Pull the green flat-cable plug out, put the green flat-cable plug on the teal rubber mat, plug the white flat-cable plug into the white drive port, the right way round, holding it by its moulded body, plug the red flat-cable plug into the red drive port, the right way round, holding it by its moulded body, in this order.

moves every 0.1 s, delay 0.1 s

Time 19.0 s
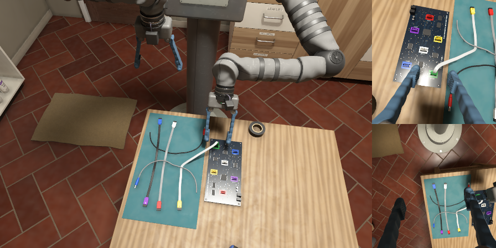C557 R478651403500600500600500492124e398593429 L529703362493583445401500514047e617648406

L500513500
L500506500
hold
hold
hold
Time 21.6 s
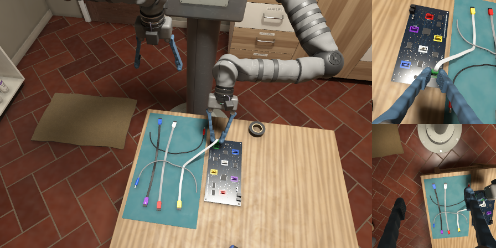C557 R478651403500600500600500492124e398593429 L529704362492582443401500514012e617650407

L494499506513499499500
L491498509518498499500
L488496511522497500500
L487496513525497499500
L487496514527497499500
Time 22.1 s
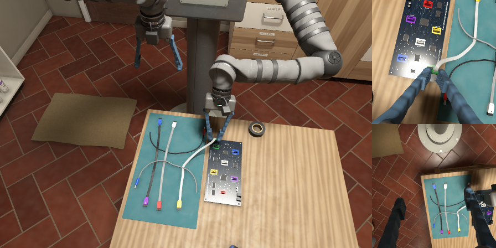C557 R478651403500600500600500492124e398593429 L526703365494591460401498511012e613647403

L486496515528497499500
L486498515528497499500
L486499515527497500500
L486501516527496500500
L486501516527497499500
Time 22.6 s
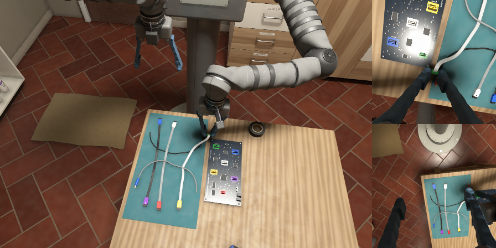C557 R478651403500600500600500492124e398593428 L521703371496600495400496506012e604641397

L487502516527497499500
L486502515527497499500
L486502515527496499500
L486501515527496499500
L486501515527496499500
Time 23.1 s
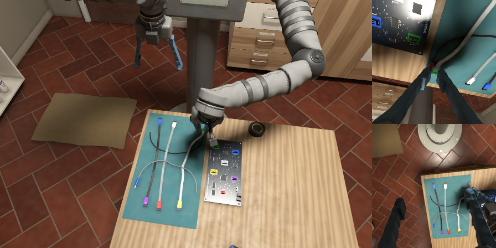C557 R478651403500600500600500492124e398593428 L515704377497595531400497500012e594638394

L486501515526497500500
L486501515526497500500
L486501514526497500500
L488503512524497499500
L490507508520497499500
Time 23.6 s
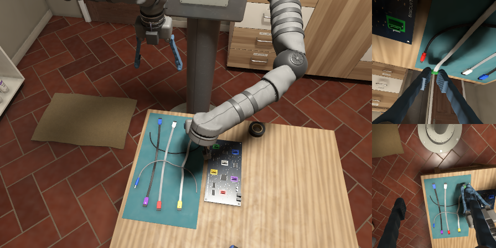C557 R478651403500600500600500492124e398593428 L510704383495576565400499494012e576640393

L493511504514498499500
L496515500508499500500
L498514499504500500500
L499511499501500500516
hold
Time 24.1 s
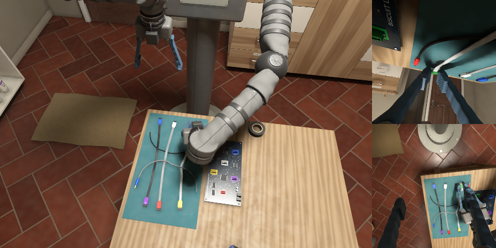C557 R478651403500600500600500492124e398593428 L508708384494567574400500493012e566642395

hold
hold
hold
hold
hold
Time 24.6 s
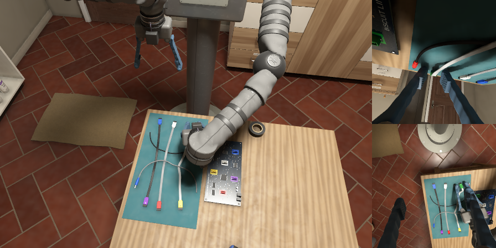C557 R478651403500600500600500492124e398593429 L508709384494567574400500493028e565643395

hold
hold
hold
hold
L501495500499502500500
L500489500498504500500
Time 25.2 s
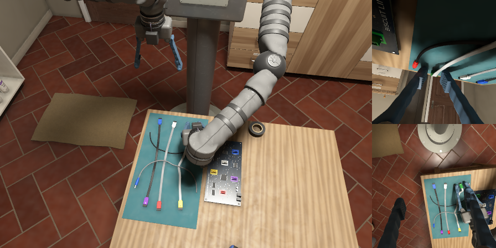C557 R478651403500600500600500492124e398593429 L508709384494567574400500493028e565643395

L496479500496507500500
L490473501494510500500
L478476503493513501500
L466483505492514501500
L458496506492515501500
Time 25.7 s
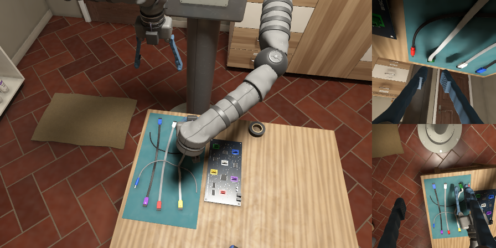C557 R478651403500600500600500492124e398593429 L504702384502572569400499504029e565638393

L456505506492514500500
L463511505493512500500
L472511504494509500500
hold
L492504501
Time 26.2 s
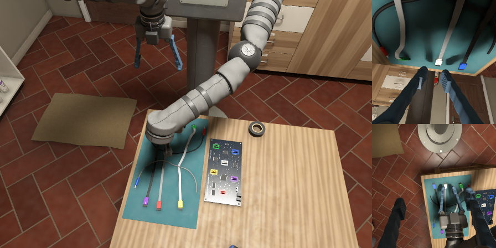C557 R478651403500600500600500492124e398593428 L490703386513578562402500520029e545636398

hold
hold
hold
hold
L500504500
L500508500
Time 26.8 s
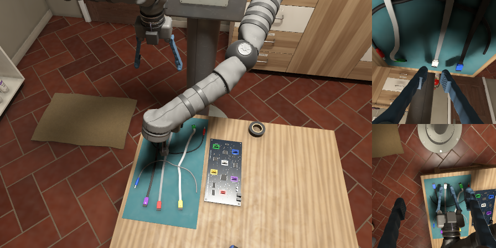C557 R478651403500600500600500492124e398593429 L488704386514579560402500522029e542636399

L500514500
L500517500
L501515500
L501511500
L500506500
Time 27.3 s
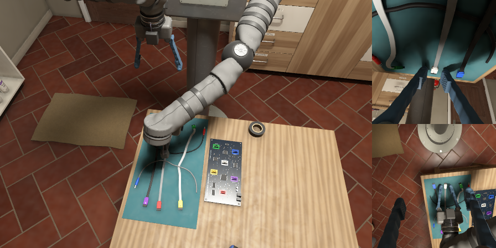C557 R478651403500600500600500492124e398593429 L489709386513579560402500522029e540638401

hold
hold
L499502500500500500490
L499502500500500500490
L499502500500500500490
hold
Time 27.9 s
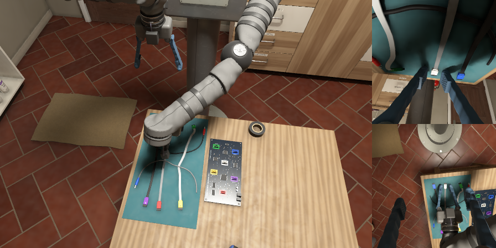C557 R478650403500600500600500492124e398593429 L489710386514579560402500522028e539639402

L500502500500500500478
hold
hold
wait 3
L501497500499500500500
L500491499
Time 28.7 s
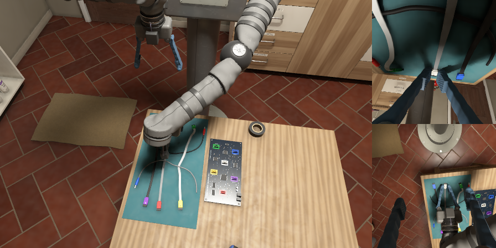C557 R478651403500600500600500492124e398593429 L488710386513579560402500522012e539639402

L500478497497499501500
L498465494495499501500
L498453490493499502500
L497444488492498502500
L496439487491498502500
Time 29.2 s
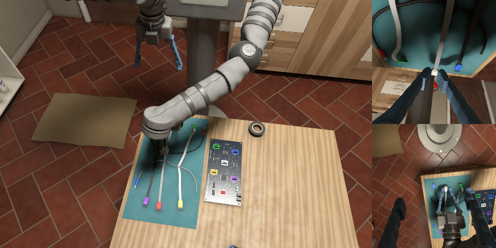C557 R478651403500600500600500492124e398593429 L488701384512582556402500521012e546635397

L496436487490498502500
L496435486489498502500e515453487
L496435486489498502500
L497435486489498502500
L497436486490498502500
